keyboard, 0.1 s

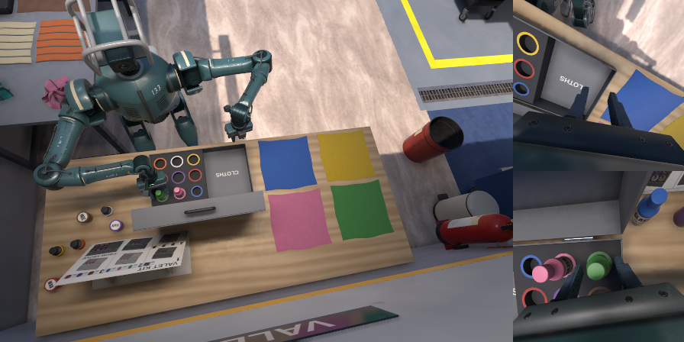R -323 1188 274, 12 94 -33, -94 1 -33, 58. L 24 1082 519, 0 100 -2, 91 1 40, 36. Base. Camera 1287, 9 94 32, 99 -10 0

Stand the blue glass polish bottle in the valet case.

R> a3 r13 q1
